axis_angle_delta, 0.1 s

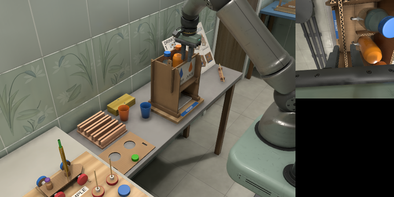R 543 -169 297, 1 -1 -100, 100 1 1, 24. Base. Camera -73 820 881, 53 -62 -58, -76 -65 0

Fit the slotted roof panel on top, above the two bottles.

position: -0.5 1.4 1.4; rotation: 0.12 0.11 0.99 3.0
base: 0.0 0.0 0.0
